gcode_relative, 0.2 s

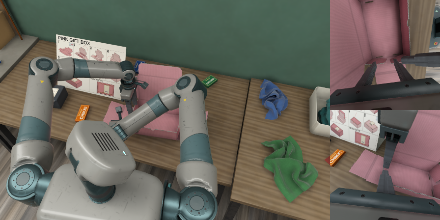R 579 116 867, 73 10 -68, 13 -99 0, 0. L 653 118 869, -2 1 -100, -100 4 2, 64. Base. Camera -182 -219 1972, 60 12 -79, 16 -99 -3

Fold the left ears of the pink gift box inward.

T1 G91 G1 X2.0 Y-4.0 Z-0.7 A-0.1 B-0.4 C0.1 S0.2
T2 G91 G1 X0.0 Y0.0 Z0.0 A0.0 B0.0 C0.0 S64.4
